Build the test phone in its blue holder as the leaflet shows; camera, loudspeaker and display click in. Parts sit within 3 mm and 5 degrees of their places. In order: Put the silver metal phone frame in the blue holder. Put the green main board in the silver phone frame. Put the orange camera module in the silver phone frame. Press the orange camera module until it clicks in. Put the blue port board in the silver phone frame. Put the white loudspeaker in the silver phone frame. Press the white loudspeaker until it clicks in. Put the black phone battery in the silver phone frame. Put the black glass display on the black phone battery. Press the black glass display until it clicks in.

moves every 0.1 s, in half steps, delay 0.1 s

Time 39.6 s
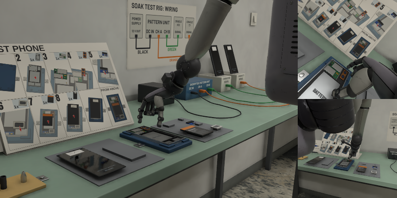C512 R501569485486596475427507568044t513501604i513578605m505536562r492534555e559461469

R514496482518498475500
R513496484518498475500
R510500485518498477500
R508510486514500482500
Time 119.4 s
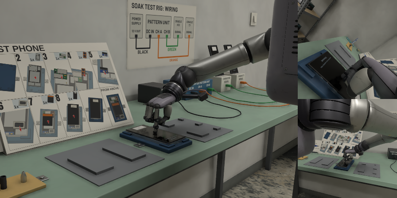C512 R505572474481595476431470434000t518537567i514540605m505537563r492534555e594507491

R499528497
R501532498
R500536500
R500540500
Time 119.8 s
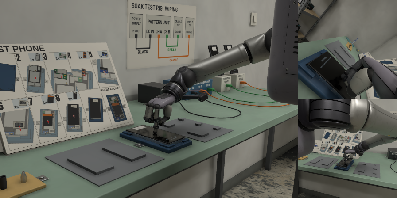C512 R505572474480595476431469434000t518537567i514540605m505537563r492534555e593508490

R495502502500500500500
hold
Ri500501500
Ri500501500
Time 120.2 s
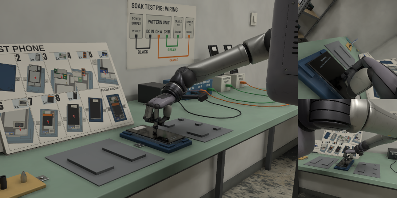C512 R505572474480595476432469434000t518537567i514540605m505537563r492534555e594508490

hold
Ri500501500
hold
R507498498
R515490499
R534488500
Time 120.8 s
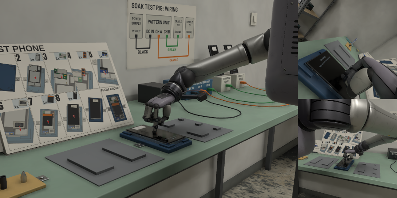C512 R505572475480595476431469434000t518537567i515539604m505537563r492534555e594507490

R554488500
R569494499i500501500
R575498499
R567506498i499500500
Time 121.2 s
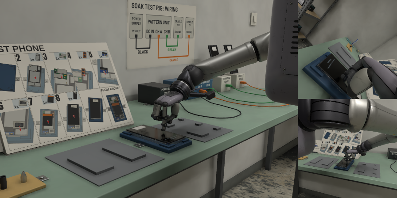C512 R512570475480595476431469434000t518537567i515538604m505537563r492534555e601505491

R549514500i499500500
R529520498i500501501
R512520496i500502501
R500516494
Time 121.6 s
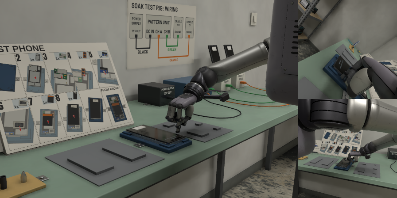C512 R522572475480595476431469434000t518537567i515538604m505537563r492534555e609505490

R495508492
R493504491
R493500491
R494500493
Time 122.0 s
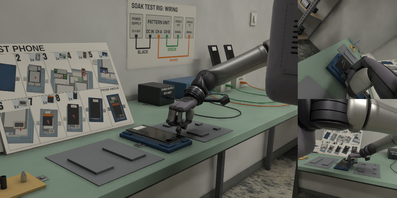C512 R521574474480595476431469434000t518537567i515540605m505537563r492534555e608506490

hold
R499498497
R504494501
R501486503i499502501
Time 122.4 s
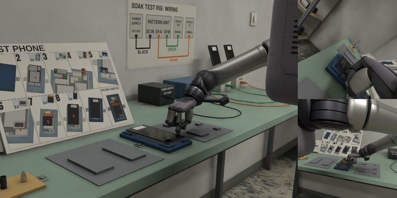C512 R521574474480595476431469434000t518537567i515539604m505537563r492534555e608506490

R497476503
R478476500
R458482499
R439490498
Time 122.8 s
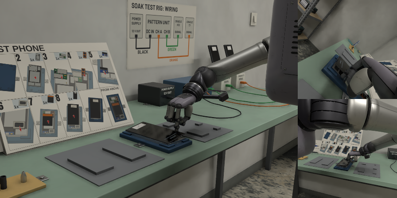C512 R520571475480595476431469434000t518537567i514540605m505537563r492534555e608505490

R428496498
R432498497
R444500495
R463498496
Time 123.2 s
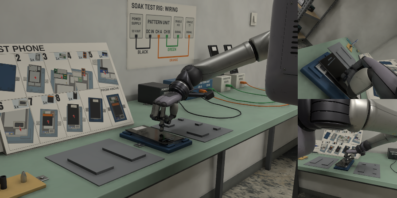C512 R510571474480595476431469434000t518537567i514541605m505537563r492534555e598505491

R480498496
hold
hold
hold
R497494486
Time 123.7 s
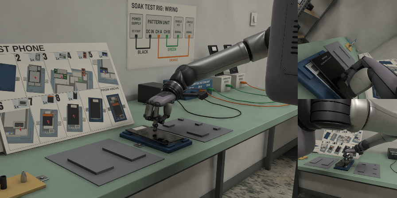C512 R505571474480595476431469434000t518537567i514541605m505537563r492534555e594506491

R494488472
R489488451
R486492437e496494500
R484496425e487500499
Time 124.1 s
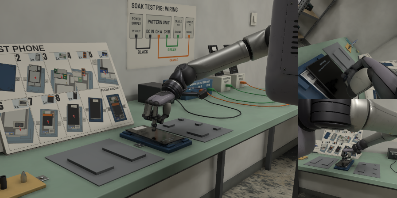C512 R504569469480595476431469434000t518537567i514541605m505537563r492534555e594505491

R484500425
R488510442
R493518463
R499522480
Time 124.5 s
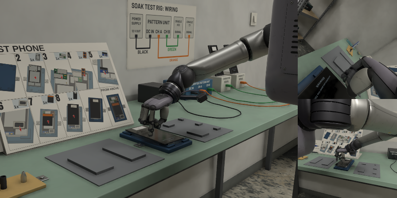C512 R502570459480595476431469434000t518537567i514541605m505537563r492534555e592505491

R503520493
R504514500
R507506505
R509502505
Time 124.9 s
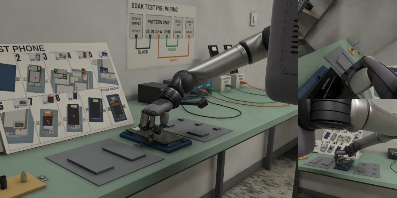C512 R502573457480595476431469434000t518537567i514541605m505537563r492534555e591506490

R509500505
R509498505
R509498505i500499500
R509498505
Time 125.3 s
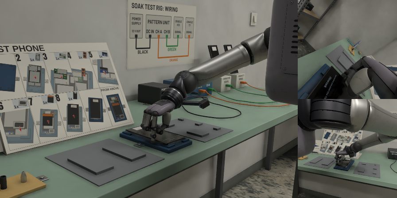C512 R504573459480595476431469434000t518537567i514541605m505537563r492534555e593507490

R507498505
R506500502
R503500499
R498500495
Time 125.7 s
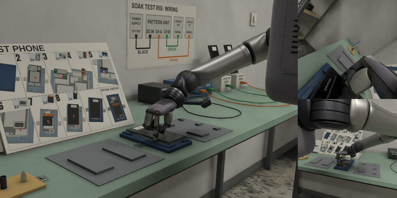C512 R505573460480595476431469434000t518537567i515540604m505537563r492534555e594506491

R492498493
R490490492
R493480495
R497474501
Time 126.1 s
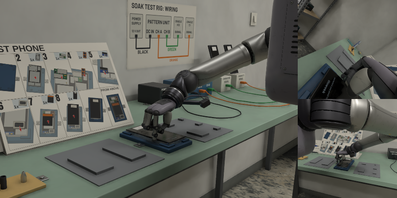C512 R504573459480595476431469434000t518537567i515540604m505537563r492534555e593506491

R499474513
R501480530
R503490546
R506496556
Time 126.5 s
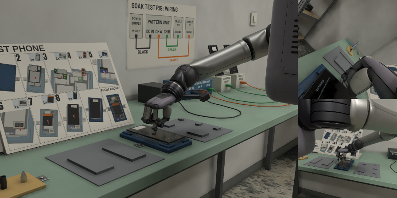C512 R504569462480595476431469434000t518537567i515540604m505537563r492534555e594504491

R505500558
R503500553
R502500544
R502500527
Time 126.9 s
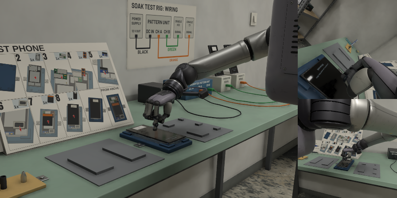C512 R505569472480595476431469434000t518537567i515540604m505537563r492534555e595505491

hold
R501498503
hold
hold
hold
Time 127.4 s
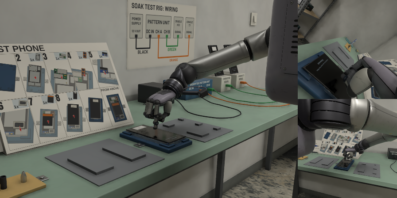C512 R505569474480595476431469434000t518537567i515540604m505537563r492534555e595505491

R513500499
R530500499
R549500500
R562500501
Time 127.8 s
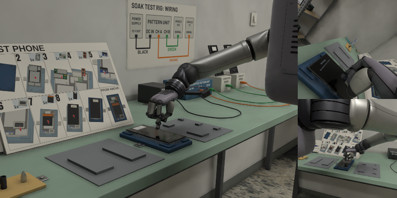C512 R508569475480595476431469434000t518537567i515540604m505537563r492534555e596505491

R566500502
R566502502
R553510501
R537518499
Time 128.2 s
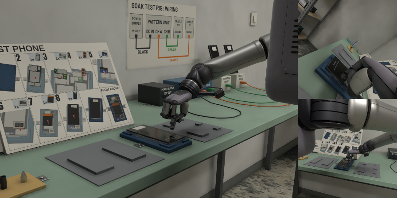C512 R519569475480595476431469434000t518537567i515540604m505537563r492534555e606504491

R520524499
R507524498
hold
R499508497
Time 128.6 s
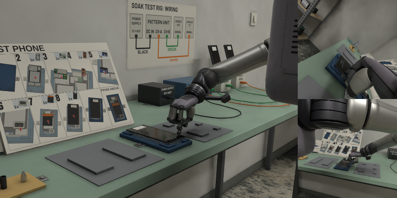C512 R522573476480595476431469434000t518537567i515540604m505537563r492534555e609505490

hold
hold
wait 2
R497498497
R496498494
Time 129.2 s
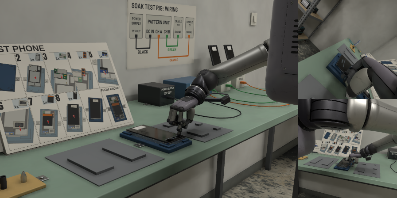C512 R522574475480595476431469434000t518537567i515540604m505537563r492534555e609505490

R494498493
R494500493
R496500494
hold
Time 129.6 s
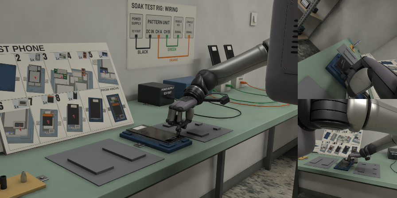C512 R521574475480595476431469434000t518537567i515540604m505537563r492534555e608505490

hold
R499498497
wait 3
R497498497
hold
R498498495
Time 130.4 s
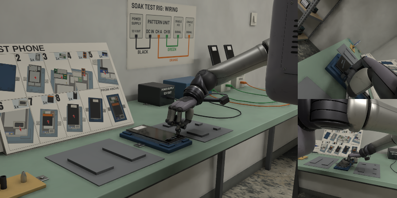C512 R521574474480595476431469434000t518537567i515539604m505537563r492534555e608505490

hold
Ri500501500
hold
Ri500502501
Ri500502501
R500500500i500501501
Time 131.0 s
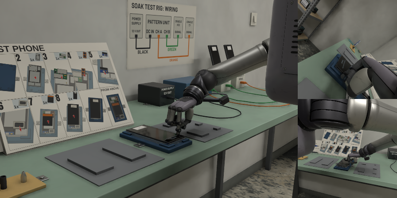C512 R521574474480595476431469434000t518537567i515539604m505537563r492534555e608505490

R505498504i499501500
R506494507
R506484507
R499476504
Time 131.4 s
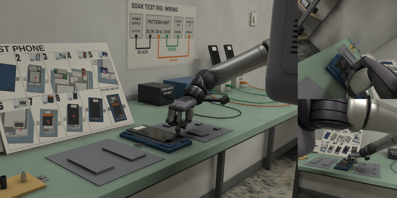C512 R521574475480595476431469434000t518537567i515540604m505537563r492534555e608505490

R490470498
R472476495e481498504
R451484494e466504504
R436492494
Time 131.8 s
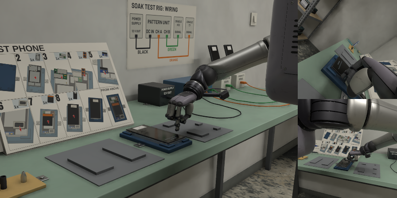C512 R520570475480595476431469434000t518537567i514540604m505537563r492534555e608504490

R429498494
R434502494
R445504493
R462506494
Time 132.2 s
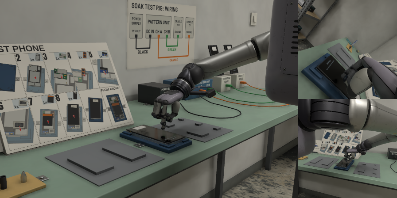C512 R511569475480595476431469434000t518537567i514540604m505537563r492534555e599505491

R478504496
hold
hold
hold
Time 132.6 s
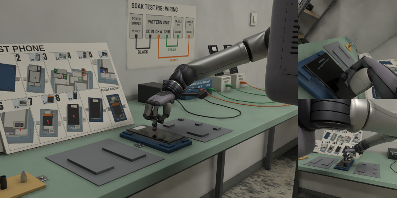C512 R505570474480595476431469434000t518537567i514540604m505537563r492534555e594506491

hold
R501502498
R503508499
R503510499
R503512499
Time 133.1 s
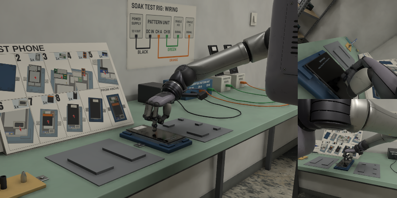C512 R505571474480595476431469434000t518537567i514540604m505537563r492534555e594506491

R501512498
R501512498i500502501
R501516498
R501520498i500501501
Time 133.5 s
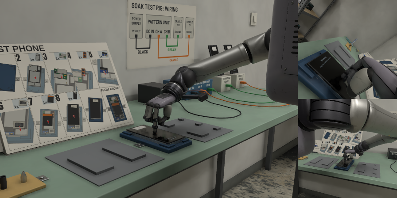C512 R505572474479595476431468434000t518537567i514540605m505537563r492534555e594507490

R499524497i499500500
R499528497i499500500
R499532497
R501534498i500501500
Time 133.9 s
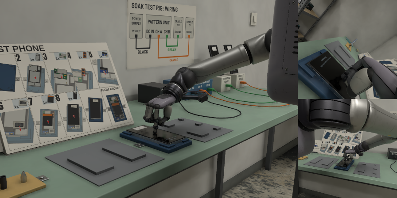C512 R505572474479595476432468434000t518537567i515540604m505537563r492534555e594508490

R501538498
R501542498
R495502502500500500500i500499500
Ri500501501
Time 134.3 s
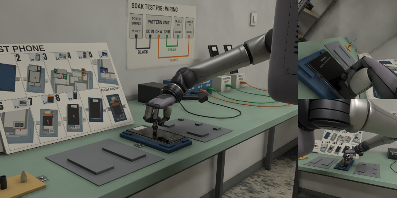C512 R505572474478594475432467435000t518537567i515540604m505537563r492534555e593508490

hold
hold
hold
hold
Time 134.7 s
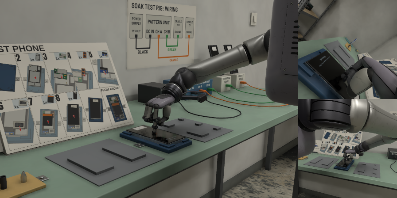C512 R504572475478594475432467435000t518537567i515539604m505537563r492534555e594508490

R499488497i499502500
R501470498
R507448498508500501500
R517434496514500501500
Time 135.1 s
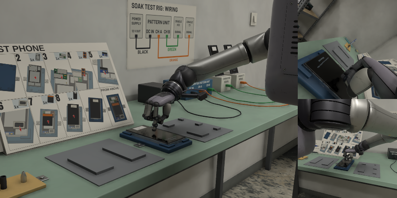C512 R504571475478594475432467435000t518537567i515539604m505537563r492534555e594507491

R530438495527500502500i500501500
R539448494533500504500
R543458493538502506500i500501500
R545462494538502506500i500501500
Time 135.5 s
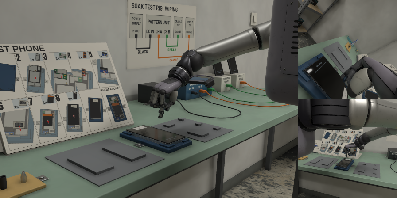C512 R509560475477597490432476431000t518537567i515538604m505537563r492534555e601498491

R545462494541502505500
R543464493539500504500i500501500
R542466493536500506500
R537470493535500505500i499502501e549468485
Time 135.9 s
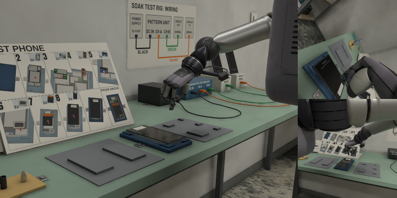C512 R516555475473596510432488428000t518537567i515538604m505537563r492534555e610489490

R530476495528500505500
R521482495520500504500i500501501
Ri500501500
R505494498i500501500
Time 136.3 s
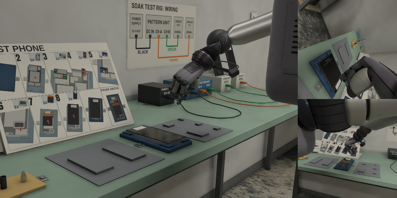C512 R522550475470592526432499427000t518537567i515539604m505537563r492534555e617484488

R501498498503500499500
hold
hold
hold
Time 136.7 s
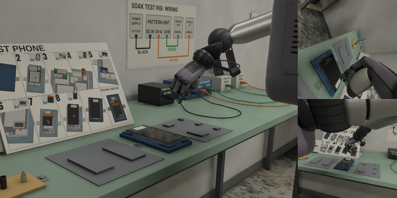C512 R522550475470591528432500427000t518537567i515540604m505537563r492534555e618484487

Rt500500502i499503501
Rt499498515i499515503m499500509r500499504
Rt497484532i500532504m499512529r499501521
Rt496464534i503541500m498531539r498523543
Rt496455522i503534497m499549532r498546543
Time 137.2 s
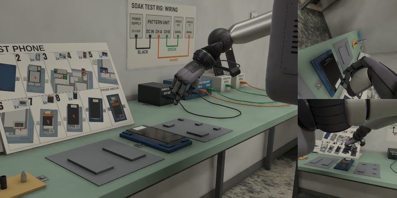C512 R522550475470591528432500427000t517536582i513554608m504537573r491532561e618484487

Rt498466507i503520496m499537516r499554525
Rt499482499m500524502r500534506
Rt500493498m500512499r500518498
Rr500507499
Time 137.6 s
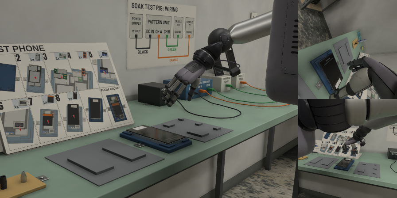C512 R522550475470591528432500427081t513492604i517588605m503584605r490584603e618484487

hold
Rt500499500
hold
hold
hold
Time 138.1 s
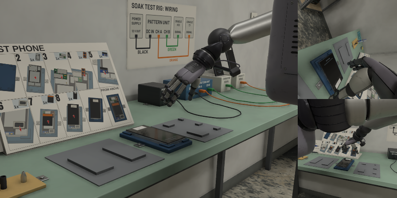C512 R522550475470591528432500427081t513489603i517589604m503590605r490590602e618484487

hold
hold
hold
hold
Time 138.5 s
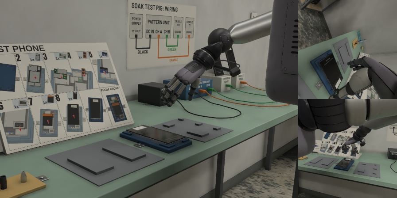C512 R522550475470591528432500427081t513489603i517589604m503590605r490590602e618484487

hold
hold
hold
